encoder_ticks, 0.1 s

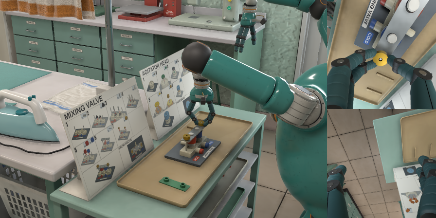R joints -38 147 70 78 127 -99 -57, 453 -273 323, 0 0 -100, 0 100 0, 126, tips 0 -75 146, 12 74 147, -12 74 147. L joints 121 57 -106 109 -68 67 101, 429 123 103, -2 -1 -100, 83 56 -2, 16, tips 0 17 144, 12 -17 146, -12 -15 146. Torso joints 471. Base. Camera -342 1385 798, 55 -73 -40, -80 -61 0
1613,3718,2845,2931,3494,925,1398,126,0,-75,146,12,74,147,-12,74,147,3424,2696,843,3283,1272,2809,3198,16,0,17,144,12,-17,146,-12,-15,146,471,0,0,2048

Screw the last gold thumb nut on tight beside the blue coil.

1613,3717,2845,2933,3494,925,1398,126,0,-75,146,12,74,147,-12,74,147,3417,2697,854,3282,1269,2818,3132,1,0,-7,133,12,2,139,-12,3,139,472,0,0,2048
